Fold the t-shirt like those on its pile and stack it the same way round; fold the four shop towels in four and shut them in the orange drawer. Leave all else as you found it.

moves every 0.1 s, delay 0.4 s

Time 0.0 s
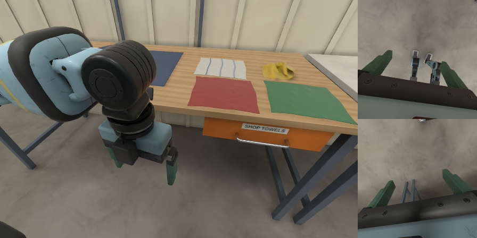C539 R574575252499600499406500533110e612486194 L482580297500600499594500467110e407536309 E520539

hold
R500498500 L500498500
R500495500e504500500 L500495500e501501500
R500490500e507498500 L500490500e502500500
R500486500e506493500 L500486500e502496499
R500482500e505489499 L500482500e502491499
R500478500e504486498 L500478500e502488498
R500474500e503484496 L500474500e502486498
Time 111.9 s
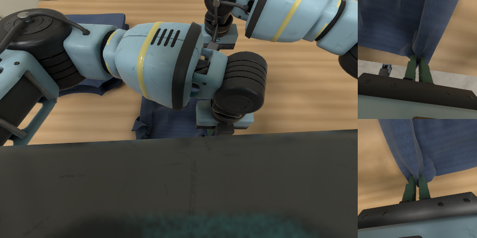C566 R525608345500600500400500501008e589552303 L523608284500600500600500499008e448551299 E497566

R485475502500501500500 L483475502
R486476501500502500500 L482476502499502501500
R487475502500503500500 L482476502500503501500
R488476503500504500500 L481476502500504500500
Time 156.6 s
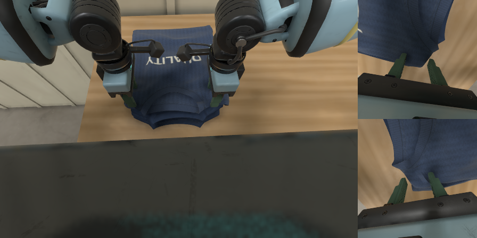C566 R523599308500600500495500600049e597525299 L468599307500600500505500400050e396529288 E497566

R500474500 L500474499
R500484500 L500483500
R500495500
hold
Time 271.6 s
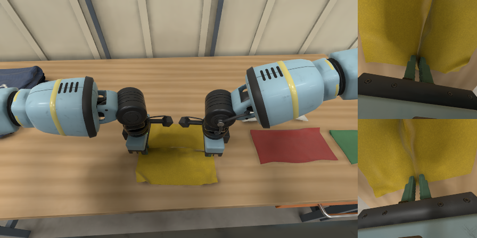C550 R524627313500600500503500600010e590534299 L472628315500600500496500400010e402553288 E497550

R500504500 L500503501500500500503
hold
R501503500 L499504500500500500495
hold
R500503500500500500495 L500503500
hold
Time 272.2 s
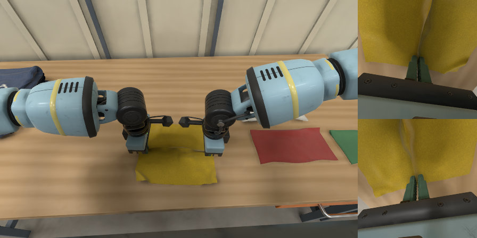C550 R524627313500600500503500600006e590534300 L472628315500600500496500400005e402553288 E497550

hold
hold
hold
hold
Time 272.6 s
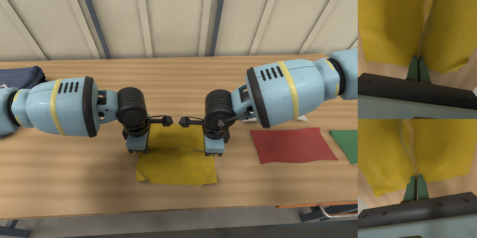C550 R524627313500600500503500600002e590534300 L472628315500600500496500400002e402553288 E497550

R501504500
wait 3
R500499499 L499498499
R501494499 L499492499
R500485499 L500484499
R500478498 L500478498
R500476497 L501475497500499499500
R500476496 L501476496
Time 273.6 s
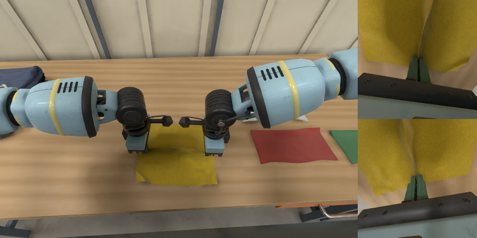C550 R524627313500600500503500600002e590534299 L471627314500600500496500400002e402553288 E497550

R500477495 L500477495500500500500
R501477494e503484495 L500477494e498485499
R502478491 L502478491e499485499
R503480489 L504480488500499500500e499488499
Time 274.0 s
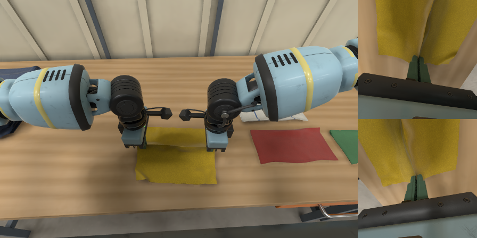C550 R524618312500600500503500600002e592529298 L471618313501600500497500400002e400549288 E497550

R506484488499499500500 L506483485
R508486487499498500500 L508486483499498500500
R509487486500498500500 L510487482500498500500
R510488485500498500500 L511488481500498500500
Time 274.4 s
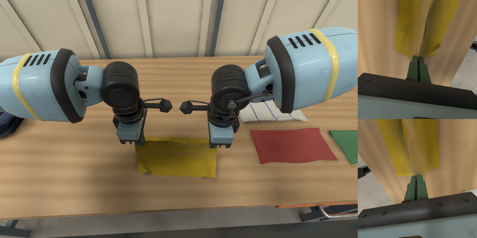C550 R525608309500600501503499600002e594523295 L472608310500600501497501400002e399544287 E497550

R511489485500498500500 L511489480500497500500
R511490485500497500500 L511490481
R510490485 L511490481499498500500
R510492487499498500500 L510492482499497500500
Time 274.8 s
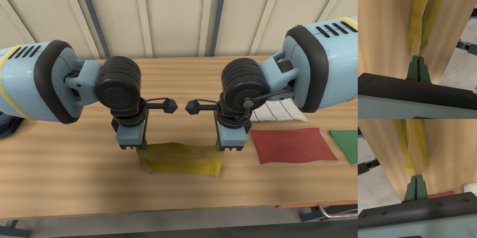C550 R528602303500600500500500600002e599519292 L476602303500600501500501400002e400540287 E497550

R507499495497498499500 L507500492497498500500e507498503
R504507505495498499500 L504508503495499499500e504503502
R501514512493499500500 L501513512494499499500
R500516516493500500500 L499515516493500500500
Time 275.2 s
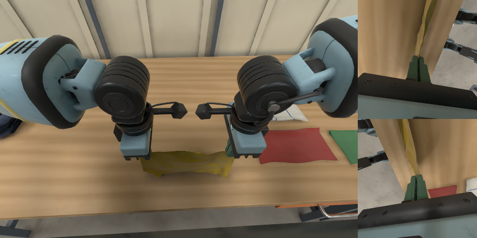C550 R533597296500600500497500600002e605517288 L480597294500600500504500400002e403538289 E497550

R500516516493500500500 L499516516492500500500
R500516516492500499500e491510509 L499516516492500499500
R500516516491500499500 L499516516491500499500
R499515516491500500500 L499516516491500500500
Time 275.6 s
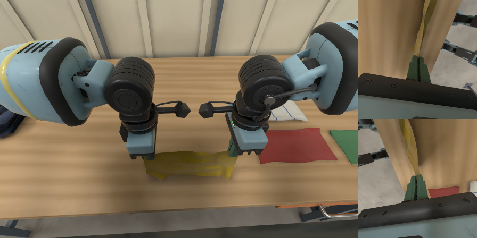C550 R535600299500600492495508600002e606519288 L482600296501600493505493400002e405538290 E497550

R499514517491500500500 L499515517491500500500
R500514517491500499500 L499514517491500499500
R500514517491500499500 L499514517491500499500
R499514517491500500500 L499513517491500500500
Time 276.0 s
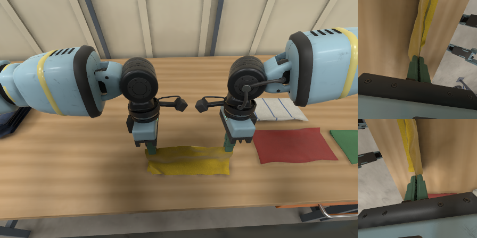C550 R535607306502598479495521598002e602525292 L482607303502598479505479402002e407545291 E497550

R499513518491500500500 L499513518491500500500
R500512519491500499500 L499513519491500500500
R500512519492500499500 L499512518492500500500
R499512518492500500500 L499511518492500499500
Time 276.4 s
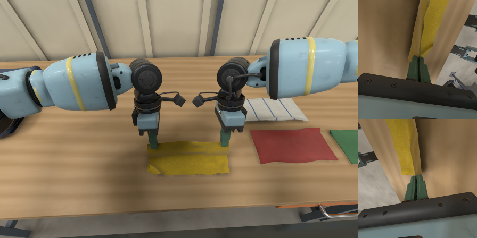C550 R534613313502594466496534594002e597532296 L481613311502594466505466406002e412550292 E497550

R499511519492500500500 L499511519492500499500e529507503
R499510519493500499500 L499511519493500500500
R499507516495500499500 L499508515495500500500
R500506510496500500500 L499506510496500500500
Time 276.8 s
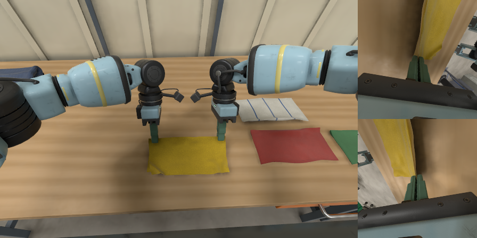C550 R534618322503588453496547588002e588540300 L481618319503589454504453412002e421556294 E497550

R500502505498500500500 L500502506
hold
hold
hold
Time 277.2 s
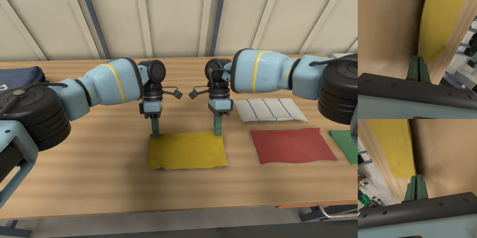C550 R533623329503583445496555583002e577548303 L480623326503583445504445417002e434560295 E497550

R501500500500500500510 L499500500500500500510
R500499500499500500516 L500499500499500500516
R500498500 L500498500
R500498501500500500500 L500497500500500500500
R500494503 L500494503
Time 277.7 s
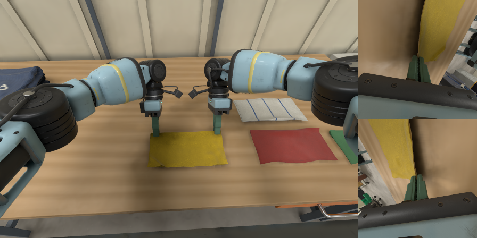C550 R533623330503583444496556583002e575550303 L480623327503583444504444417002e437561296 E497550

R499490506 L500490506
R499485508 L500486508
R500482509 L500482509
R499478509 L499477509
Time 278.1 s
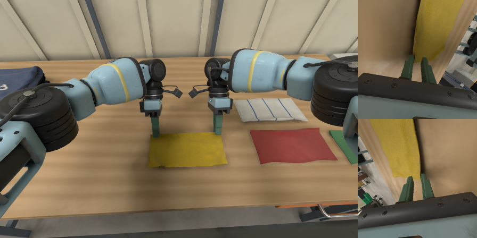C550 R533623330503582443496557582018e574550303 L480623327503583444504444418018e437560295 E497550

R499476508 L499477508
R500484505 L500485505
hold
L500500500
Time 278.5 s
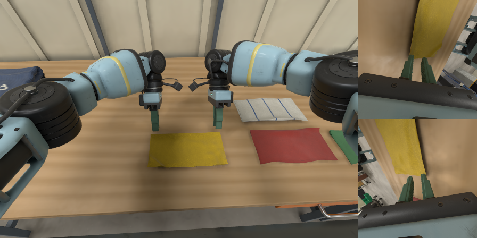C550 R533617333503583444496556582018e573548304 L480617331503583444504444417018e441557296 E497550

hold
R500500500500500500532 L500500500500499500532
R503499498501500500500 L499499501501496501500
R507498496503500500500 L497498503502493502500
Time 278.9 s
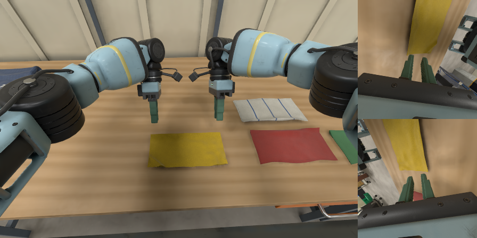C550 R533610336503583444496556582018e571545304 L480610333503583444504444417018e443554296 E497550

R511497493505500500500 L495496505503489504500
R513496491506500500500e528482494 L495495505504485505500
R514495490506500501500 L494494506505483505500e477490501
R514494490506500501500 L494494506505483505500
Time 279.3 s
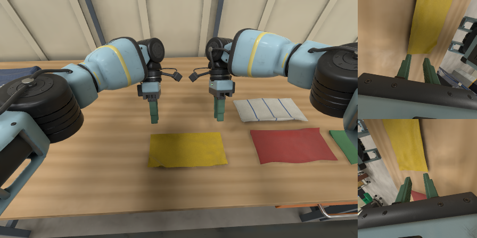C550 R533610335503583444496556583035e572544304 L480610333504583444506444417035e442554296 E497550

R514494491506500501500 L494495506505483505500
R514495491506500500500 L494495506505484505500
R514495490506500500500 L494495506505484505500
R514495490507500501500 L494494506505484505500
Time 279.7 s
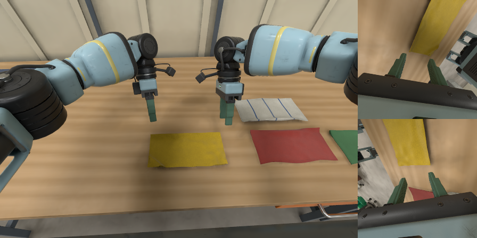C550 R539608332503587451496549587050e584538301 L478608335509587451527450418050e434551297 E497550

R515495491507500501500 L493494507504483506500
R515494491506500500500 L493494507504483505500
R514494491506500500500 L493495506505484505500e487490498
R514495490506500500500 L492495506505484505500e487488497
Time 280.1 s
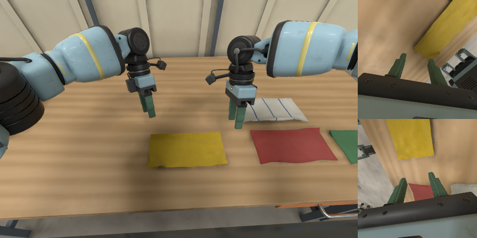C550 R544606328503591459495541591050e596533297 L475606338513590459548458423050e425548296 E497550

R514495490506500500500 L493494506505484505500
R514495491506500501500 L493494506505483506500
R515494491506500501500 L493495506505483506500
R515495490506500500500 L493495507504484505500
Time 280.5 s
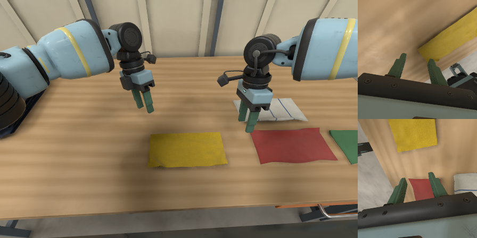C550 R551603323502595470495530595050e606529291 L472603341514595471572470437050e419545295 E497550

R514494490506500500500 L493494507504484505500
R514494491506500500500 L492494506505483505500
R514494491506500500500 L492494506505484505500
R514495490506500500500 L492494506505484505500
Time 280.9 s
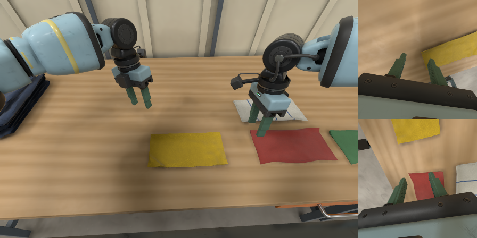C550 R557601320501598478495522597050e616527284 L469601343512597480586479454050e414541293 E497550

R514495490506500500500 L492494506505484505500e497488498
R514495491506500501500e516499479 L492494506505484505500
R511495493505500501500 L494495504504487504500
R508496495504500500500 L495497503502491503500
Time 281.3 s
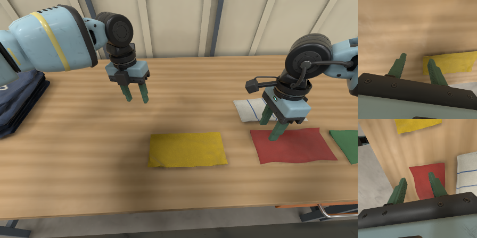C550 R564599315501599489495511599050e624526276 L465598346508599491597490478050e412538292 E497550

R504499497 L497499502501495502500
hold
hold
hold
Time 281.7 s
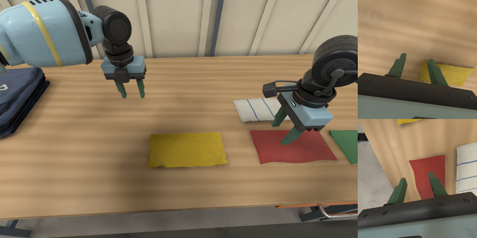C550 R570596311499600498495502600050e631526267 L462596349502600499600498501050e410533291 E497550

B500499500
B500496500
B500493500
B500491500
B500489500
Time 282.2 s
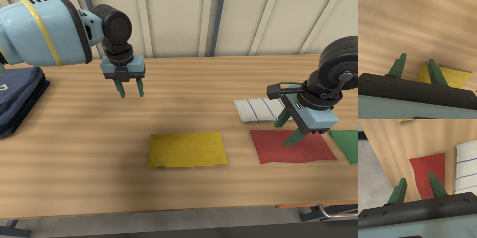C550 R571596311500600500495500600050e632527266 L461596349500600500600500505050e411533291 E497550

B501486500
B501484500
B501481500
R501500500 B500479499
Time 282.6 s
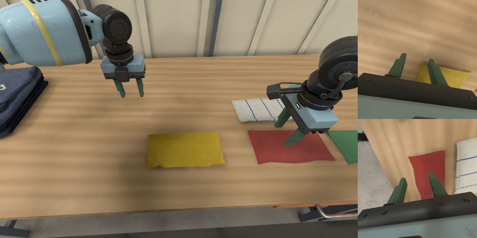C550 R571596311500600500495500600050e632527266 L461596349500600500600500505050e411533291 E497550

B500477499
B501475500
B501473500
B501471500
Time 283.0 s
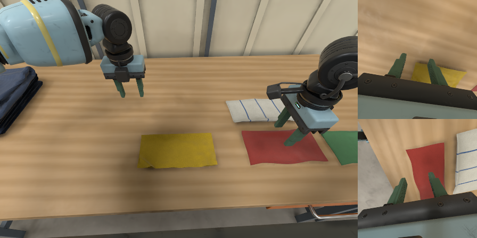C550 R571596311500600500495500600050e632527266 L462596349500600500600500505050e411533291 E497550

B501469500
B501467500
B501466499
B501465499
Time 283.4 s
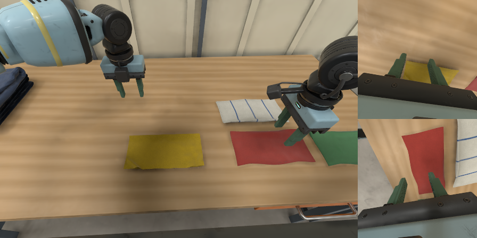C550 R571596311500600500495500600050e632527266 L461596349500600500600500505050e411533291 E497550

B501464500
B501463500
B501462500
B501461500
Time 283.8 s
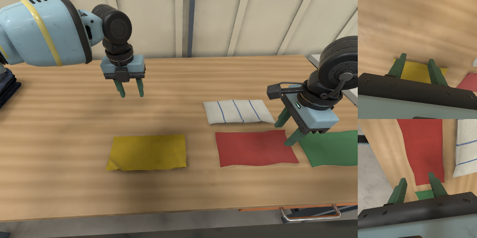C550 R571596311500600500495500600050e632527266 L461596349500600500600500505050e411533291 E497550

B501461500
B501461499
B501461499
B501461500
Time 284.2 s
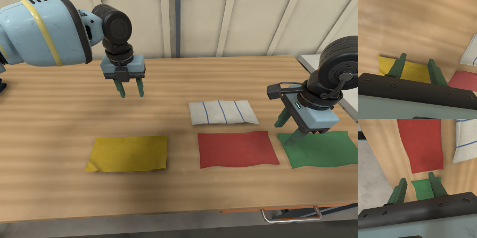C550 R571596311500600500495500600050e632527266 L461596349500600500600500505050e411533291 E497550

B501461500
B501461500
B501461499
B501462499
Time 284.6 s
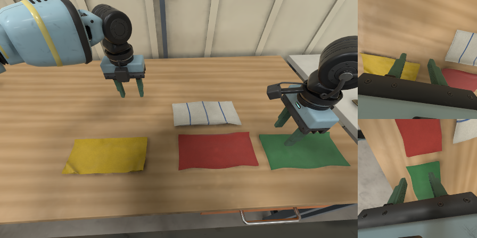C550 R571596311500600500495500600050e632527266 L461596349500600500600500505050e411533291 E497550

B501464500
B501465500
B501466500
B500467500
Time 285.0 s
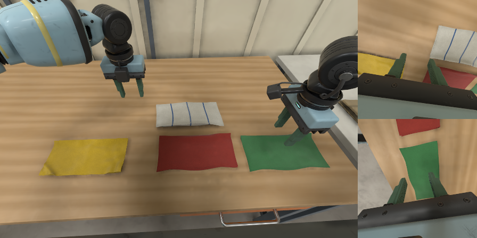C550 R571596311500600500495500600050e632527266 L461596349500600500600500505050e411533291 E497550

B500468500
B501470499
B501472499
B501474500
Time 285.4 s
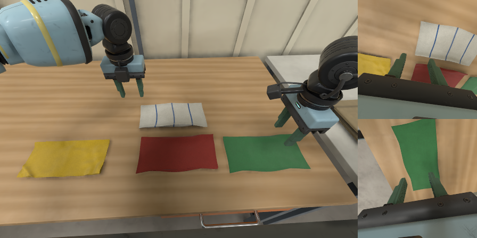C550 R571596311500600500495500600050e632527266 L461596349500600500600500505050e411533291 E497550

B501476500
B501479500
B500481500
B500483500
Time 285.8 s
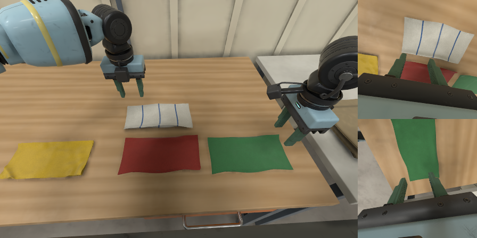C550 R571596311500600500495500600050e632527266 L461596349500600500600500505050e411533291 E497550

B500485500
B500488500
B500490500
B501493500
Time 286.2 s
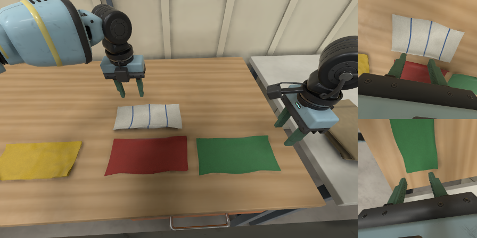C550 R571596311500600500495500600050e632527266 L461596349500600500600500505050e411533291 E497550

B501495500
hold
hold
hold
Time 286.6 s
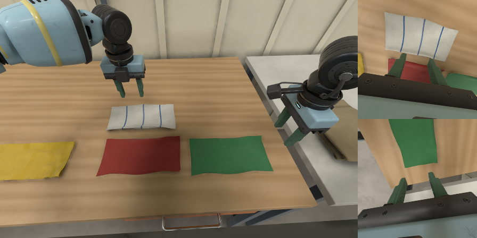C550 R571596311500600500495500600050e632527266 L461596349500600500600500505050e411533291 E497550

hold
hold
hold
L500506501
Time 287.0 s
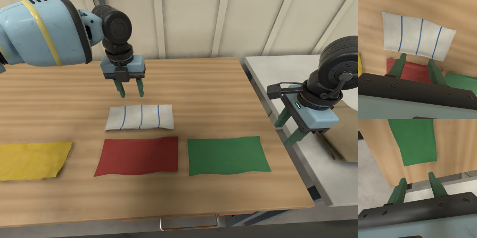C550 R571596311500600500495500600050e632527266 L461596349500600500600500505050e411533291 E497550

L500513502
L500520503
L500524504
L500527504
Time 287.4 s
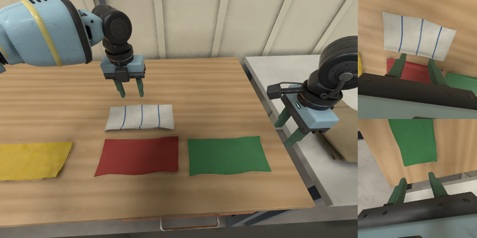C550 R571596311500600500495500600050e632527266 L461596349500600500600500505050e411533291 E497550

L501527504
L501527503
L500527503e505513502
L500528502e506511502
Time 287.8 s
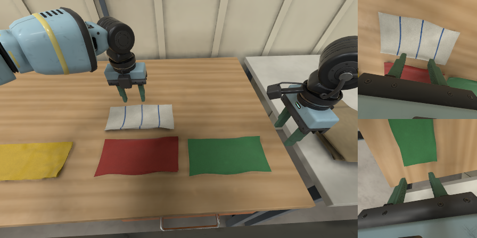C550 R571596311500600500495500600050e632527266 L461604350500600500600500505050e412537292 E497550

L500527501
L500521500500500500500
L500515500
L500507501
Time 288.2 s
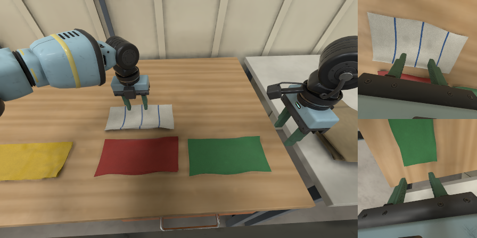C550 R571596311500600500495500600050e632527266 L462616352500600500600500505050e414544293 E497550

L500503500
L500500500
hold
hold
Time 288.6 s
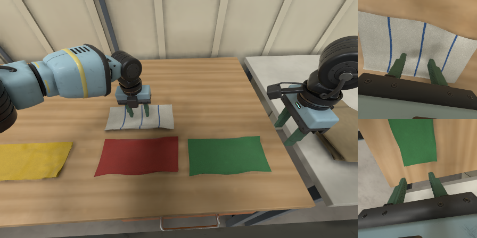C550 R571596311500600500495500600050e632527266 L462625352500600500600500505050e416549294 E497550

L500501500
L500503500
L500504500
L500504500
L500504500
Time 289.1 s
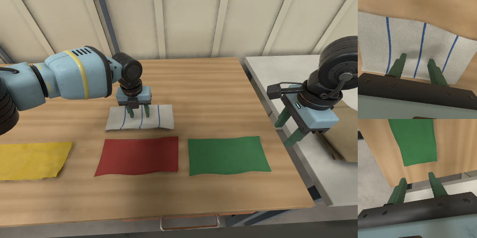C550 R571596311500600500495500600050e632527266 L462626352500600500600500505050e416549294 E497550

L500504500
L500504500
L500504500
L500504500
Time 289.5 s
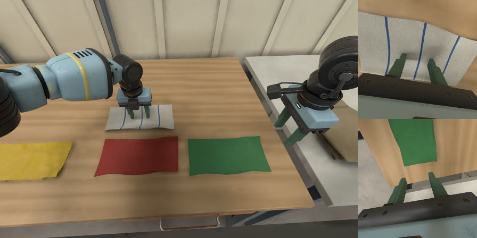C550 R571596311500600500495500600050e632527266 L462627352500600500600500505050e416550294 E497550

L500505500
hold
hold
L500505500500500500492
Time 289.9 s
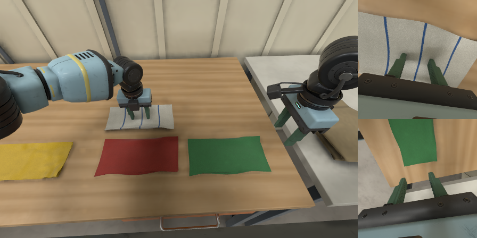C550 R571596311500600500495500600050e632527266 L462629352500600500600500505050e417551294 E497550

hold
L500504499
L500504499
L500504499499500500495
hold
L500504499500500500500
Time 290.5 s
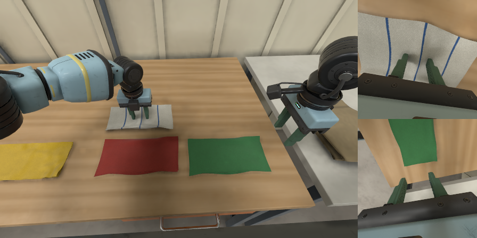C550 R571596311500600500495500600050e632527266 L462629352500600500600500505043e417551294 E497550

hold
L500505499500500500494
hold
hold
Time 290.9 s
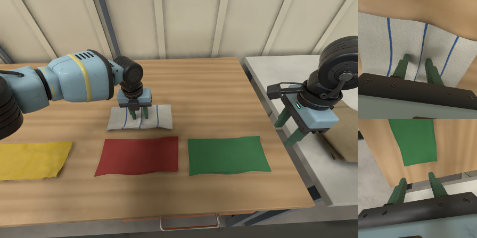C550 R571596311500600500495500600050e632527266 L462629352500600500600500505038e417551294 E497550

hold
L500504499499500500494
hold
hold
L500505499
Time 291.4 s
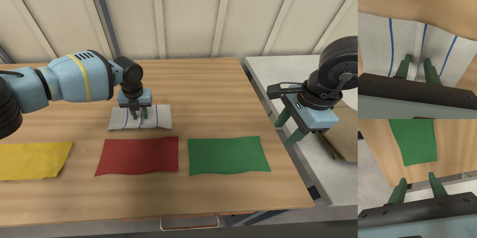C550 R571596311500600500495500600050e632527266 L462629352500600501600500506032e417551294 E497550

L500505499500500500495
hold
hold
hold
